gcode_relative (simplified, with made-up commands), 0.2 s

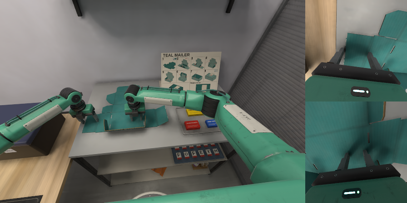R 585 46 15, 0 0 -100, 2 -100 0, 45. L 596 327 15, 0 -7 -100, 2 -100 7, 76. Base. Head -6 46. Camera 130 -7 626, 69 -7 -72, -10 -100 0

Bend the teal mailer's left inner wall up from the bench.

T1 G91 G1 X0.0 Y0.0 Z0.0 A0.0 B0.0 C0.0 S44.4
T2 G91 G1 X0.2 Y-5.6 Z-1.1 A-0.2 B-0.1 C-0.4 S74.9
M100 (base) 0.1 0.1 0.0
